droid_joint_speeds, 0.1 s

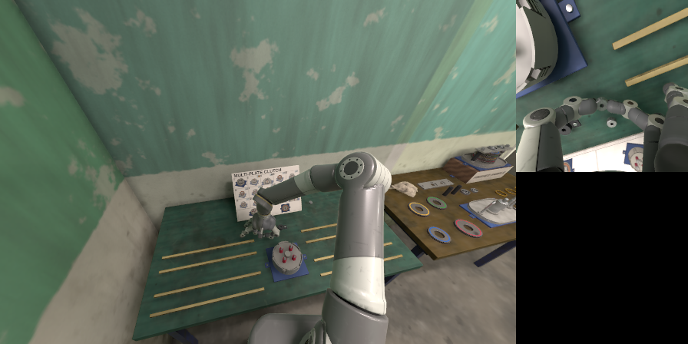R joints 22 54 48 111 -74 51 -27, 541 144 27, 0 0 -100, 23 97 0, 13, tips 0 -20 157, 30 108 169, 0 17 159, -30 108 170. Torso joints 804. Base. Camera 27 160 864, 78 2 -63, 3 -100 0

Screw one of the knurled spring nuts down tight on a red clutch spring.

[0.42, -0.30, 0.30, 0.35, 0.06, 0.05, -0.85, 1.00, 0.000, 0.000, 0.000, 0.000, -0.023, 0.013, 0.000, 0.000, 0.000, 0.000, -0.027, 0.013, 0.002, 0.000, 0.000, 0.00]
